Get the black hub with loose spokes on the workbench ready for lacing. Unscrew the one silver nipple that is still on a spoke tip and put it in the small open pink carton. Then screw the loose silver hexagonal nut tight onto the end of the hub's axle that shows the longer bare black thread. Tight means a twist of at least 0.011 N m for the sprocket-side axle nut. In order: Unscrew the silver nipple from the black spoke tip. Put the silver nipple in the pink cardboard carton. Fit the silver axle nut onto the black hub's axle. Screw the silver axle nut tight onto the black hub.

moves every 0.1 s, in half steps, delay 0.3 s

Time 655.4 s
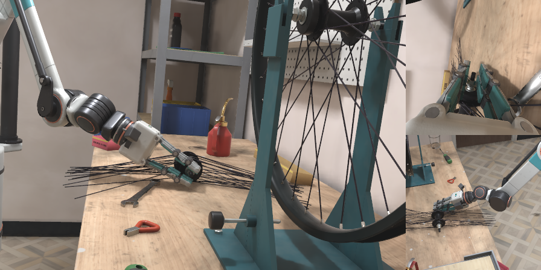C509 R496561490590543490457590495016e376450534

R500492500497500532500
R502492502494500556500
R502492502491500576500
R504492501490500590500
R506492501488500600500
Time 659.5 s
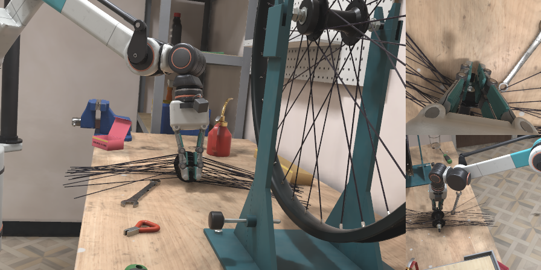C509 R498560490508598481401506488014e387456541

hold
hold
R496498499500500500510
R496498499500500500509
hold
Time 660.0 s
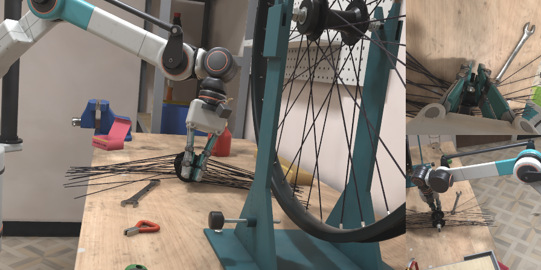C509 R499560490483596478403480488014e398467541

hold
hold
R496496499501500478500
R494496499504502448500
R488496499508500428500
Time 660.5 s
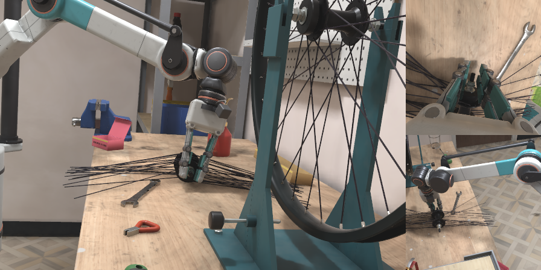C509 R499560490483596478403480488023e398467541

R488496499511500416500
R492498500510500412500
R492500500509500414500
R492498498510500430500
R493496496507500452477
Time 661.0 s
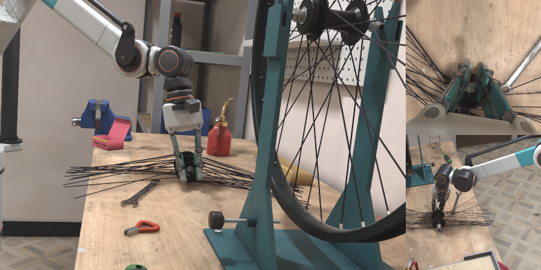C509 R498560490531593483405530489023e379450542

R494498499504500474500
R496498501500500490500
hold
hold
R498496500500500508500
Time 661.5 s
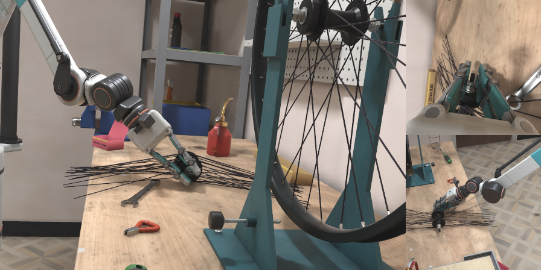C509 R497561490576564488435576492014e372446539

R498496500498500520500
R500496500497500532500
R502494500496500544500
R502496500494500554500
R504496501493500560500
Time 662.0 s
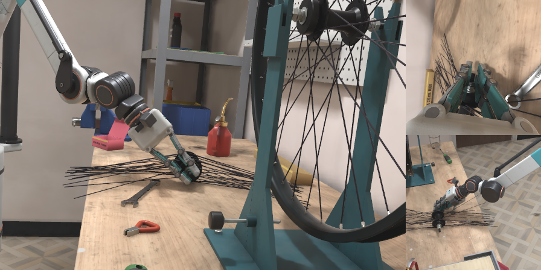C509 R497561490572569487430571492014e372446540

R504496501492500562500
R506498501492502562500
R504498501493502558500
R504498501493500550500
R502498500494500536500
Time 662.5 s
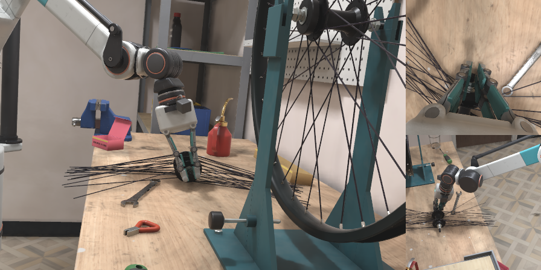C509 R498560490528595482404526488014e380450542

R500498500497502522500
R500498500499502512500
hold
R498498500500500500500
hold
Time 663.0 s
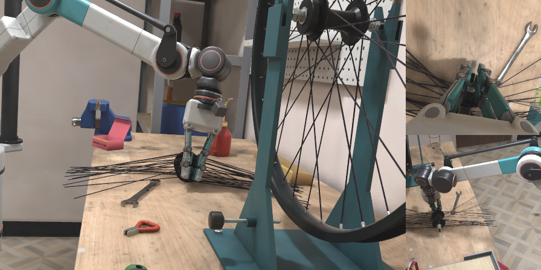C509 R499560490488597477402486488014e396465541

R498498500500500500510
R498498500500500500509
hold
hold
hold
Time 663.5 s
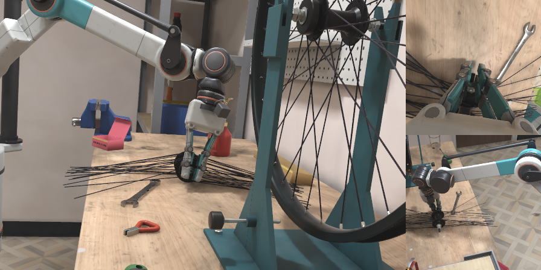C509 R499560490485596477402482489014e398466541

R496496499502500480500
R494494499507500452500
R488492499510500430500
R488496499511500416500
R490498500512500412500
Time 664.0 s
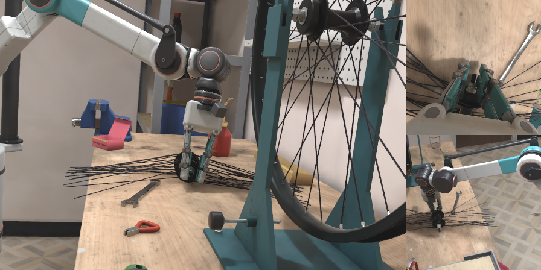C509 R499561490495597478401493488023e395463541

R492498500511500414500
R492498498508500430500
R492498498505500452477
R494498499504500474500
R496496499502500490500
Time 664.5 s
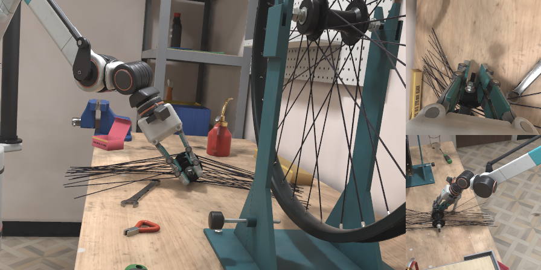C509 R497561490564575487424564491023e373446541

hold
hold
R498496502500500508500
R498496500498500518500
R500494500497500532500
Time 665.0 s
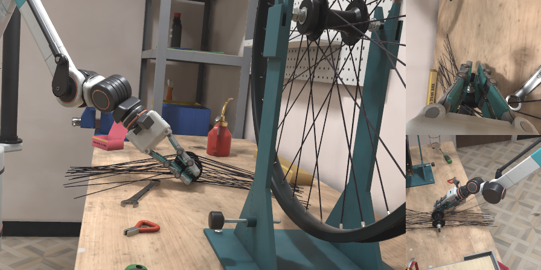C509 R497561490576563488436576492014e372446539

R502494500496500544500
R502496500494500554500
R504496501493500560500
R504496501492500562500
R506496501492500564500
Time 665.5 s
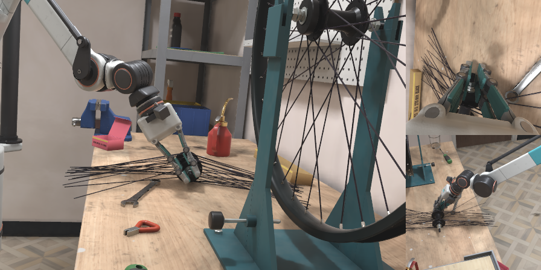C509 R497560490555583486416554490014e372446541

R504498501493502558500
R504498501493502548500
R502498500496500536500
R500498500497500524500
R498498500499500512500
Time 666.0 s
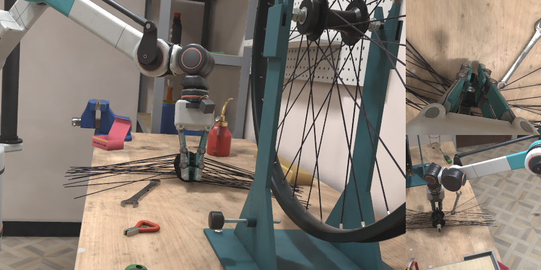C509 R498560490500598479401498488014e389457542

hold
R498498500500500500500
hold
R498498500500500500510
R498498500500500500509
hold
